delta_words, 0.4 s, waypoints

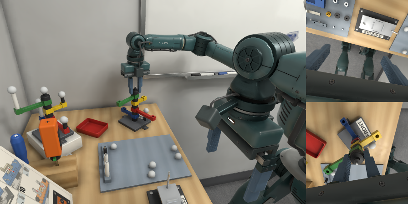R -58 389 820, 0 100 0, 88 0 48, 29. L 155 283 285, 0 100 0, -29 0 96, 110. Base. Camera 555, 2 47 88, 100 -5 0

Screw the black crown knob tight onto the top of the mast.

R down 1 cw 52 close 29 L right 0 B500500500
